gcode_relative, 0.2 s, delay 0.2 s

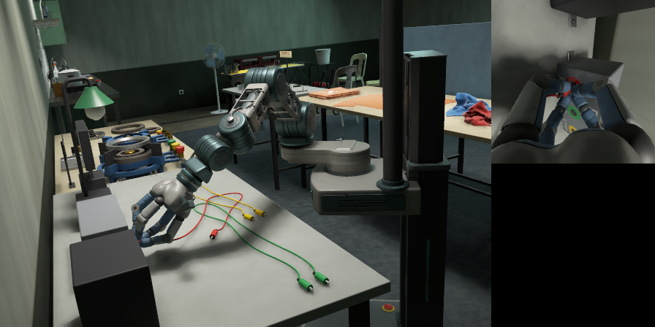R 540 532 69, 65 43 -63, 76 -34 55, 8, tips 0 -18 155, 9 0 151, 0 9 151, -17 0 155. Base. Camera 61 1387 502, 23 -93 -29, -97 -21 -10

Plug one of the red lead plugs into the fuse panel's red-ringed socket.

G91 G1 X-0.9 Y0.1 Z0.5 A0.0 B0.0 C0.0 S37.9
M100 (thumb) 0.0 -5.8 2.2
M100 (index) 6.5 0.0 2.2
M100 (middle) 0.0 6.5 2.2
M100 (ring) -8.6 0.0 2.9
